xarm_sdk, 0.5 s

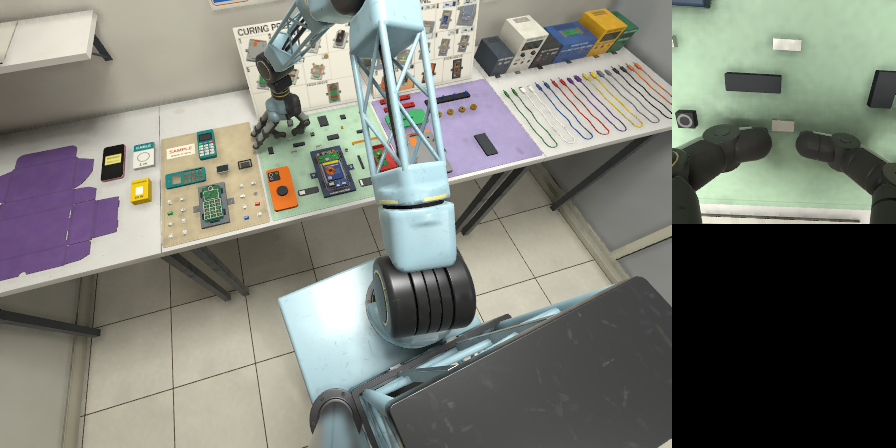R 792 27 18, -1 0 -100, 12 99 0, 18, tips 0 -22 158, 30 125 157, 0 19 160, -30 123 158. Base. Camera -2 178 831, 42 -18 -89, -39 -92 0
arm.set_servo_cartesian([791.5, 26.7, 18.0, -179.9, -0.4, 173.0])
arm.set_gripper_position(101)
arm.move_thumb(0.0, -21.9, 158.4)
arm.move_index(30.3, 124.6, 157.0)
arm.move_middle(0.0, 19.5, 159.8)
arm.move_ring(-30.3, 123.1, 158.5)
base.move(0.0, 0.0, 0.0)

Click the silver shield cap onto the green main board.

arm.set_servo_cartesian([789.6, 27.6, 8.7, -179.9, -0.2, 173.0])
arm.set_gripper_position(103)
arm.move_thumb(0.0, -21.4, 158.4)
arm.move_index(30.3, 124.2, 157.4)
arm.move_middle(0.0, 19.6, 159.7)
arm.move_ring(-30.3, 125.1, 156.6)
base.move(-0.1, 0.0, 0.0)
